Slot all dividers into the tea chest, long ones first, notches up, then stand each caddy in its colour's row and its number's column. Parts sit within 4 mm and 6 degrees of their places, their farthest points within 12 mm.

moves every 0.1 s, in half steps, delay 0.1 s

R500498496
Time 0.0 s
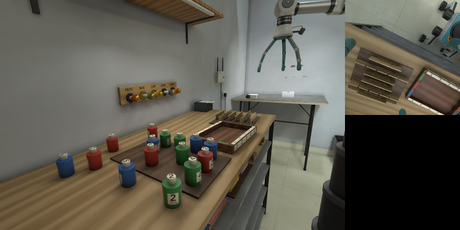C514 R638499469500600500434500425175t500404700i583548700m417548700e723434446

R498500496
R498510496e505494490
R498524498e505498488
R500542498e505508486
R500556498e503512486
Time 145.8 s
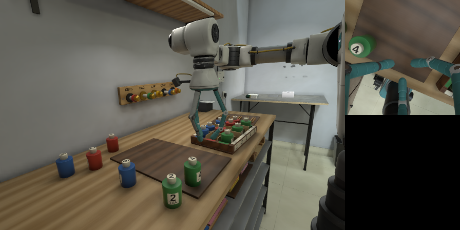C514 R524547370501600500566499575034t500477699i520511699m480511700e569484448

R438500393
R452500416
R470500445500500502500
hold
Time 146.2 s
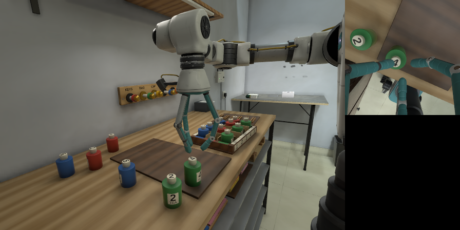C514 R514548353500600500567500575034t500477699i520511699m480511700e558483431

hold
hold
hold
hold
hold
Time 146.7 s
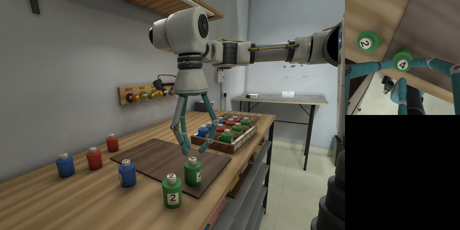C514 R512548351500600500566500575034t500477699i520511699m480511700e557483428

hold
R504498500
hold
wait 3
R500516498
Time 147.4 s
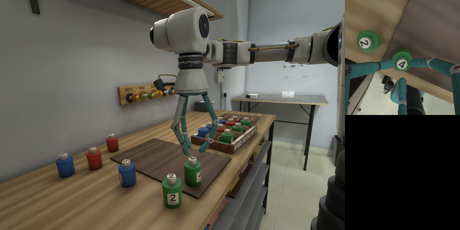C514 R513548351500600500566500575034t500477699i520511699m480511700e557483428

R500530498t500501500i498499500m503498500
R498542498t500504500i496498500m504497500
R500542498m504497500
R500532498t500504500i496498500m505498500
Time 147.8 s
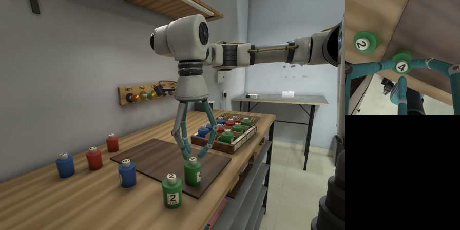C514 R513552352500600500566500575027t500479699i518510699m483509700e557485428

R502520498t500504500i496498500m505498500
R500510498i496498500m505498500
R500504498t500504501i496498501m501499500
Rt500501499i497498499m504497498
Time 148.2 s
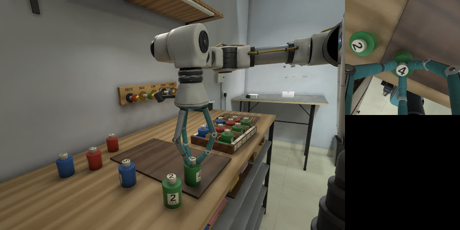C514 R513556351500600500566500575020t500483699i514508700m487508700e557487429

R500496498t500506497i491494496m511493495
R500486498t500511495i486491493m517490493
R500472498t500509498i489494496m512493496
R502456498
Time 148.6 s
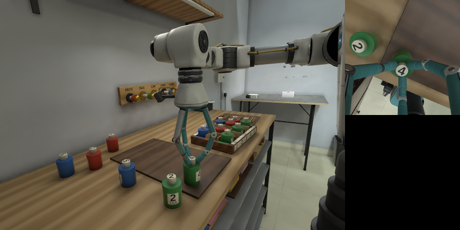C514 R512555351500600500566500575017t500484698i513507699m488507699e557487428

R502450498
R502460498t500509497i488494495m512492495
Rt500511496i487493494m514491494
Rt500512496i485492494m516490494
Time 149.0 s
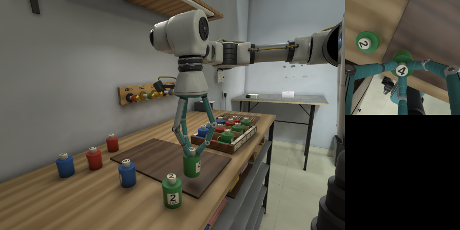C514 R513549351500600500566500575017t500484699i513507699m488507699e557484428

Rt500512496i484491494m517489493
hold
hold
R502474498
R504450502
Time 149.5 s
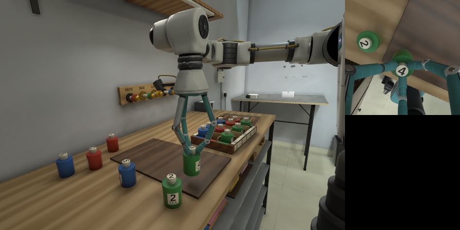C514 R513548351500600500566500575017t500484698i512507699m488507699e557483428

R518430522
R539426545
R562442577
R580462599500500498500e566476608
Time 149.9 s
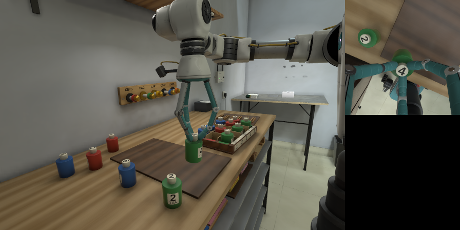C514 R516539355500600500567500575017t500484698i512507699m488507699e558479431

R591480614e583474621
R597492618e593484622
R599496620e601494618
R599498618500500496500
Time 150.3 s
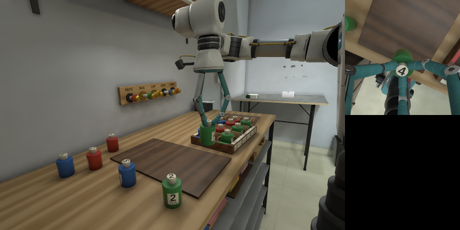C514 R529535373500600500567501575017t500484698i512507699m488507699e570475448

R597498618
R597498618
R597498618t500510497i487492495m514491494
R597498618500500498500t500508498i490493496m511492496
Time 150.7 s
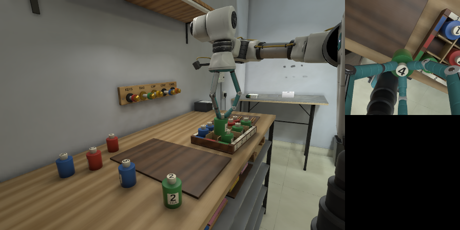C514 R544535392501600499567500575017t500484699i513507699m488507699e587476465

R597498618
R597498618
R595498618500500496500i489494496
R595498616t500510497i488493496m513491495e673512546
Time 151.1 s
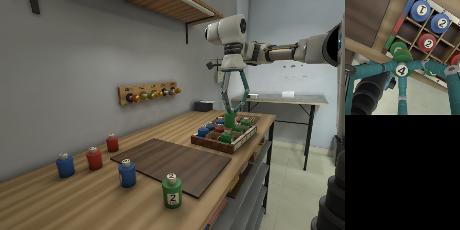C514 R560535411501600499567500575017t500484699i513507699m488507699e610479478

R595498616t500509497i490494496m511492495e680510534
R591498612
R579498595
R560498573i489494496m511492496
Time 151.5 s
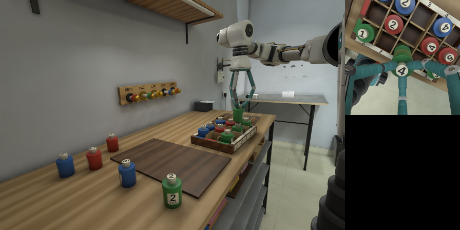C514 R574535429502600498567500575017t500484699i513507699m488507699e637481485

R537498545
R518498522
hold
Rt500510497i488493495m513491494
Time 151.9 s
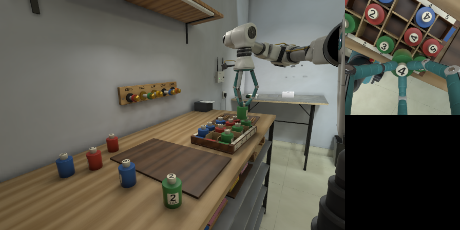C514 R581535437502600499566500575017t500484699i513507699m488507699e651482485

Rt500511496i486492494m515490493
Rt500512496i484491494m516489493
hold
Ri485491494
hold
R498496496
hold
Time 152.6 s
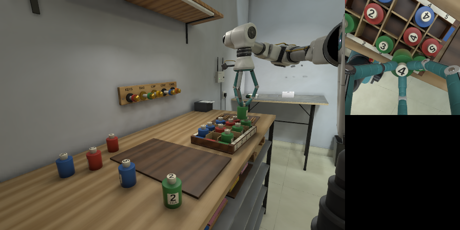C514 R581535437502600499567499575017t500484699i513507699m488507699e651482485

hold
hold
hold
R502520496
R502544496
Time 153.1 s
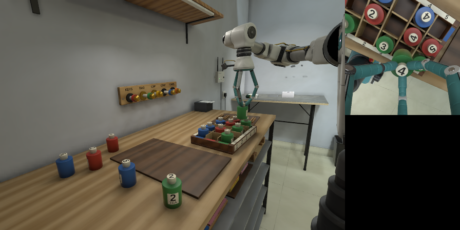C514 R580535437502600499567499575017t500484699i513507699m488507699e651482485

R504568496498500500500
R502580496
R500580496
R500576496t500508498i490494496m510492496
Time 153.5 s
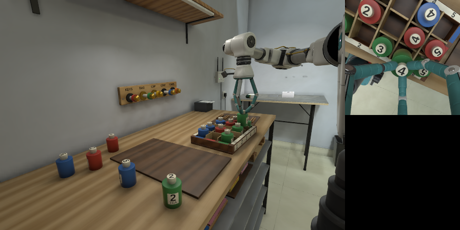C514 R581546437502600498567500575017t500484699i513507699m488507699e653486485

R500560496
R500542496t500506498i492495497m508494497e518512499
R500522498t500503499i497498499m503498499
R500508498t500500499i501500500m500501500
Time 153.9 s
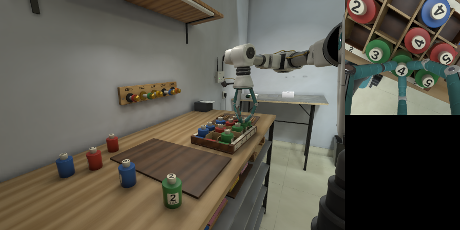C514 R581555437502600498567500575017t500483699i513507699m488507699e654490484

Rt500499500i501501500m499501500
Rt500499500i501501500m499501500
Rt500498500i502501500m498501500
Rt500495500i505503500m495503500
Rm494503500
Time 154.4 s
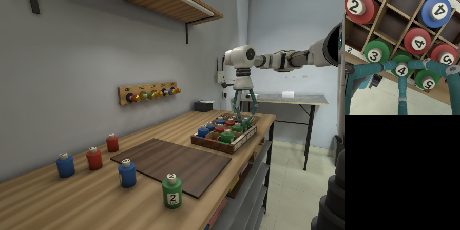C514 R581556437502600498567500575022t500481699i515508699m486508700e654490484

hold
R500494496t500499501
R498474494
R493454489i501501501
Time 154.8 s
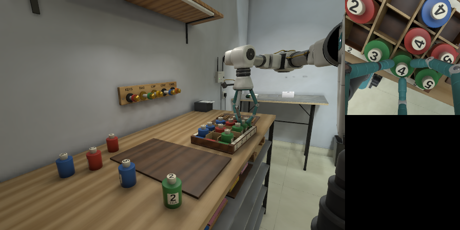C514 R581556437502600498567500575033t500477699i519511699m480511700e654490484

R476440468i501501500
R454440442
R435456415500500502500
R418474395
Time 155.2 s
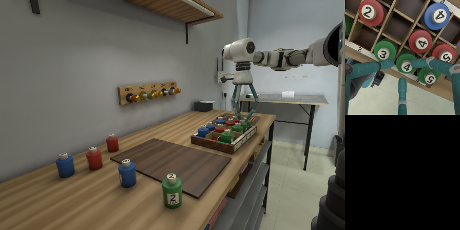C514 R578549434502600498567500575034t500476700i520512699m480511700e648487485

R411490385500500504500e347494482
R409498380500500504500
R407502380
R409502380500500506500
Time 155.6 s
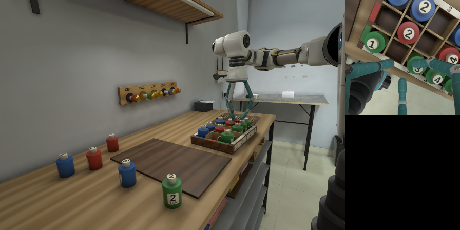C514 R565546417501600498567501575034t500476700i520512699m480511700e623486483

R409504380
R409504380500500506500
R409504380500500506500
R407504378
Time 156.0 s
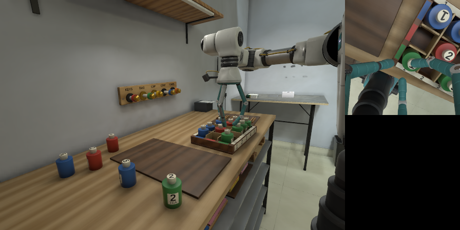C514 R550546399499600498567502575034t500476700i520512699m480511700e599486474

R409504378498500506500
R407504378
R409504380498500506500
R409502380500500506500
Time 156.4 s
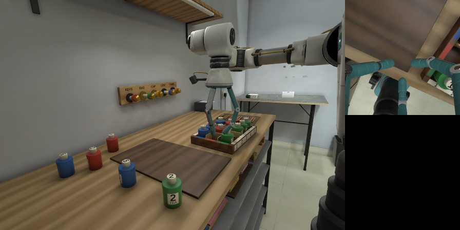C514 R536547381497600497566504575034t500476700i520512699m480511700e580486460

R409504380500500506500
R407504380500500506500
R409504380500500506500
R409504380500500506500
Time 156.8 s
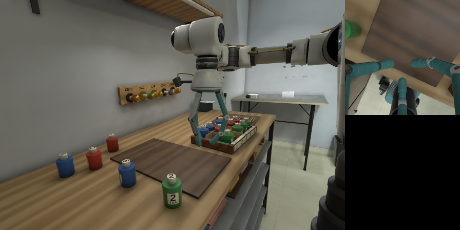C514 R521548363495600497566506575034t500476700i520512699m480511700e565485443

R411504383500500506500
R413504387498500506500
R425502404
R442502425
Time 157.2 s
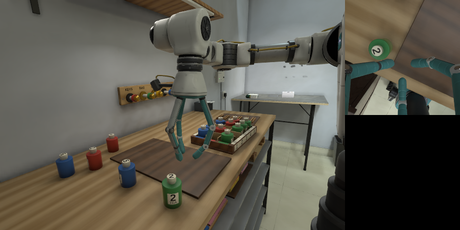C514 R507549345493600497566507575034t500476700i520512699m480511700e555484424

R466500453500500504500
hold
hold
R500498498
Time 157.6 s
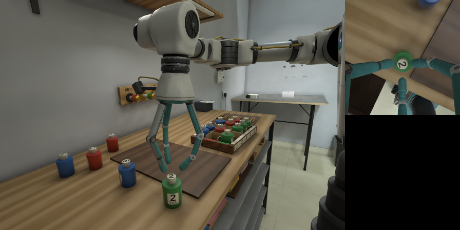C514 R499549335492600497566508575034t500476700i520512699m480511700e552484413

hold
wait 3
R504498500
hold
hold
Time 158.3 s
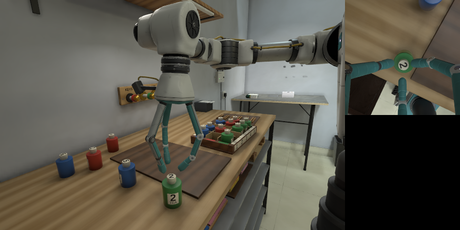C514 R499549335491600496566509575034t500476700i520512699m480511700e552484413

hold
hold
R502516500
R500532502t500503500i498499500m503498500
R500544502t500506500i496498500m505497500
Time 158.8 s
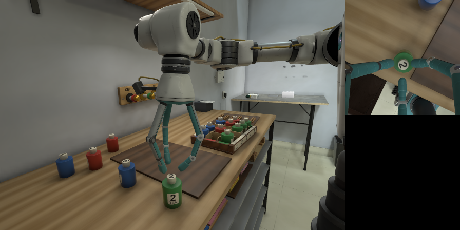C514 R499550335491600496566509575034t500477700i520512699m480511700e552484414

R500542500
R502532498t500506500i496498500m505497500
R502520498t500506500i496498500m505497500
R502510500t500501500i496498501m505497500
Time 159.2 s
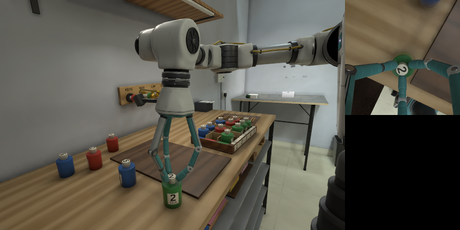C514 R499557335491600496566509575021t500484700i516509699m486508700e552487414

Rt500502499i499499500m502499499
Rt500507497i492495497m509496496
R500496500t500513496i486492494m515493494
R502484498t500515495i483490493m518491493
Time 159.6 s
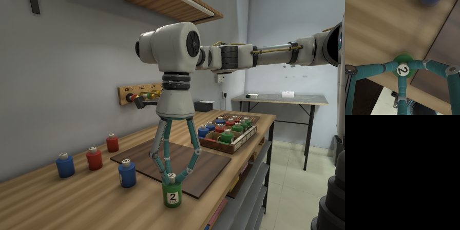C514 R499558335491600496566509575018t500486699i515509700m488507699e552488414

R502470498
R502456498t500513496i483489493m517490493
R502452498
R502460498
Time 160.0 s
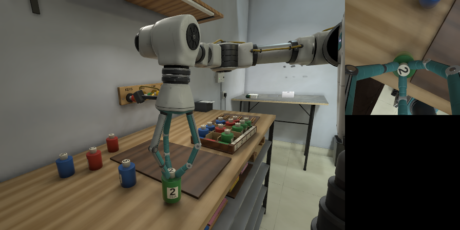C514 R499554335491600496566509575016t500487699i514509699m488507699e552486414

hold
hold
hold
hold
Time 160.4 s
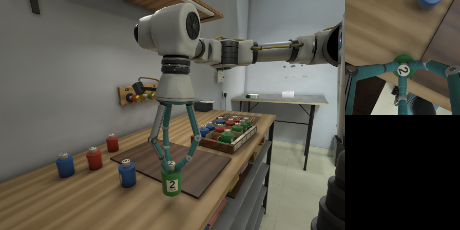C514 R499550335491600496566509575016t500487699i514509699m488507699e552484414

R508478507
R517458519
R540444549
R562444577
R582456603
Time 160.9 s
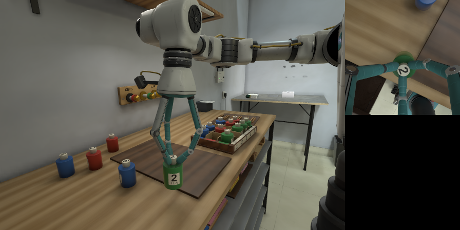C514 R501546338491599496566509575016t500487699i514509699m488507699e553482417

R593468616502500498500t500512496i482489492
R597478620
R599482620
R599484620
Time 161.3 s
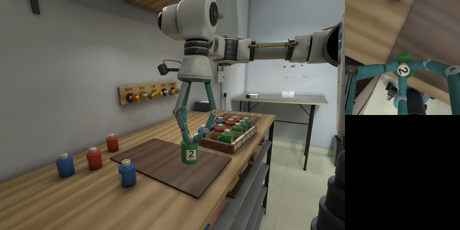C514 R514540354490599497566509575016t500487699i514509699m488507699e561479435

R599484620
R599482620500500496500
R599482620
R597484620502500496500
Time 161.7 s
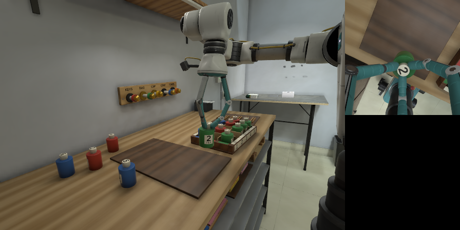C514 R529537374490599497566509575016t500487699i514509699m488507699e574479454

R597484618
R597484618
R597484618502500496500
R595486616
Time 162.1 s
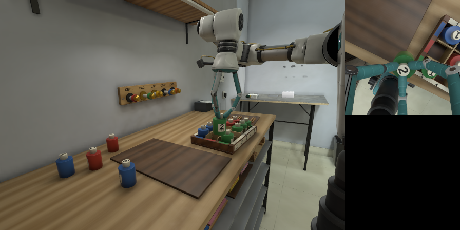C514 R544535393491600497566508575016t500487699i514509699m488507699e593480470

R591490612
R577502592
R559512569
R535514539
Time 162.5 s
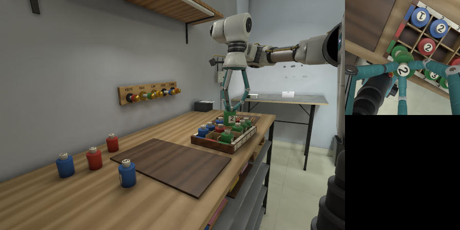C514 R558534411492600497566507575016t500487699i514509699m488507699e616482481

hold
hold
hold
R500498498
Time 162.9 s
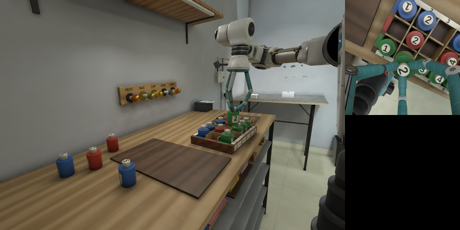C514 R563536416493600497566507575016t500487699i514509699m488507699e624484483

hold
R500502498
R498520498
R498542498
R498564498498500500500m517492493
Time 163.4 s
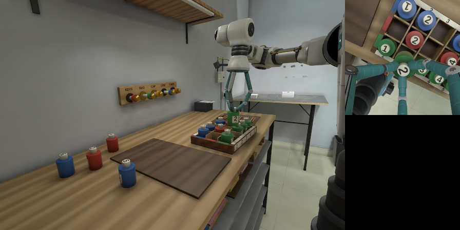C514 R563536416493600498566506575016t500487699i514509699m488507699e624484483

R500576498
R502578498
R502572498t500507498i488491494m512494496
R502558498
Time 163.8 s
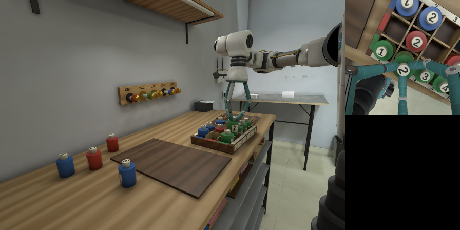C514 R563547417493600497566507575016t500487699i514509699m488507699e626491483

R500542498t500506498i490493496m509496497
Rt500502499i496498499m503499499
R500508496t500500499i500501501m499500500
Rt500499500i500501500m499501500
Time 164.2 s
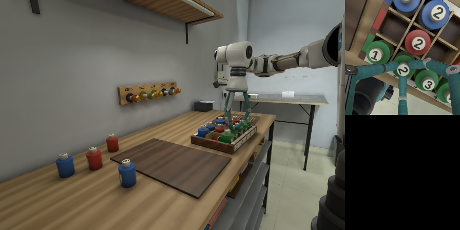C514 R563555417493600497566507575018t500486699i515508699m488507699e627495483

Rt500499500i501501500m498501500
Rt500498500i502501500m498501500
Rt500494500i505503500m495503500
Rt500493500m494503500
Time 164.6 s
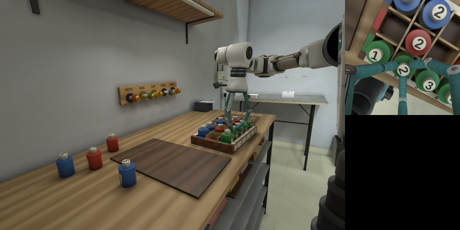C514 R563556417493600497566507575022t500484699i517510700m486509699e627495483

Ri502501500
hold
hold
R498498496
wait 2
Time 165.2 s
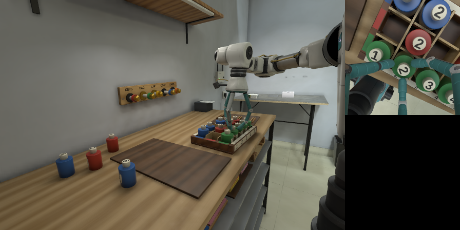C514 R563556417493600497566507575034t500477699i520512700m480512699e627495483

hold
hold
R492476493
R483456487
R454444468500502500500
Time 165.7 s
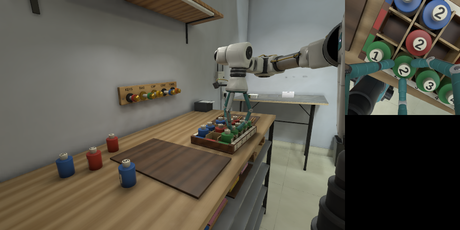C514 R562555416493600497566507575034t500477699i520512700m480512699e627495483

R426448448500506500500
R397464432498512502500e381480462
R380482420498520504500e373488454
R374494418496526506500
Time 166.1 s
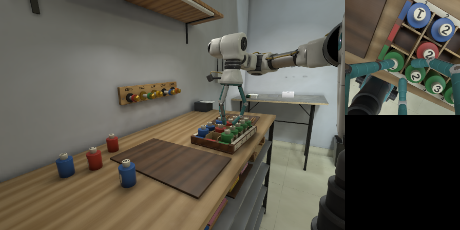C514 R553548410493600496568508573034t500477699i520512700m480512699e614491480

R372500416495528508500
R372502416495530508500
R372502416495530510500
R372502416495530510500
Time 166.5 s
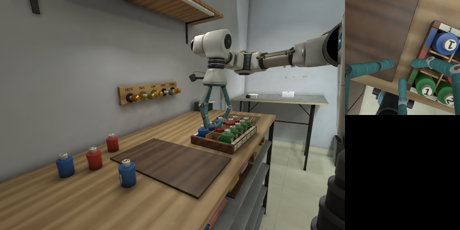C514 R533547398490599495577511562034t500477699i520512700m480512699e594491470

R372502416495530510500
R372502416495530510500
R372502416495530508500
R372502414495530508500
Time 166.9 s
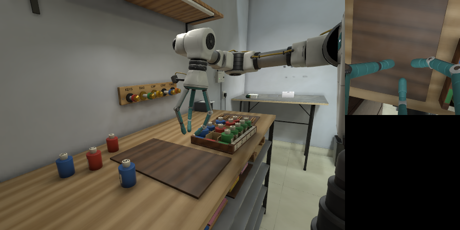C514 R513548385485599495586515549034t500477699i520512700m480512699e578490457

R372502414495530508500
R372504414495528510500
R372504416495528510500
R374502418495528510500
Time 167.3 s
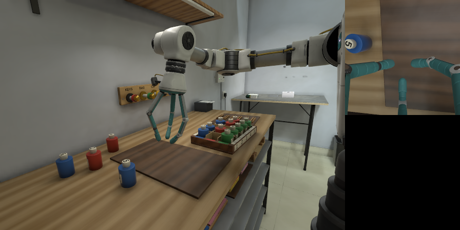C514 R492548372481598495592519534034t500477699i520512700m480512699e564490441

R380502420495526508500
R397502430495520508500
R420502446498512506500
R451500466
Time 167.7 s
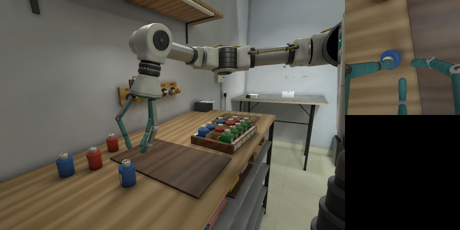C514 R473549360478597496595523520034t500477699i520512700m480512699e555488423

R475498482
hold
hold
hold
